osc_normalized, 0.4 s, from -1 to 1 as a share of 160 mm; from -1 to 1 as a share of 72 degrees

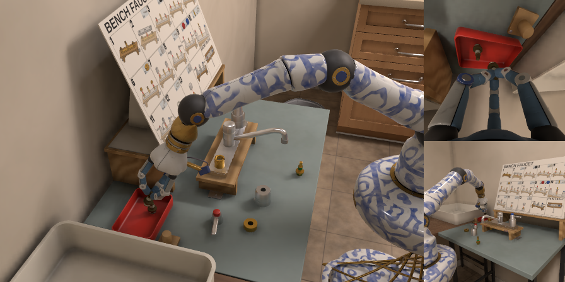R 753 215 111, 42 19 -89, 31 89 34, 2, tips 0 -6 145, 8 4 146, -11 6 145. Base. Camera 463 954 871, 14 -78 -61, -99 -17 -2

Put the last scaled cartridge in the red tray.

[0.154, 0.165, -0.085, 0.016, -0.026, -0.052, 1.00, 0.000, 0.000, 0.000, -0.008, 0.006, -0.001, 0.007, -0.002, -0.003, 0.000, 0.000, 0.000]
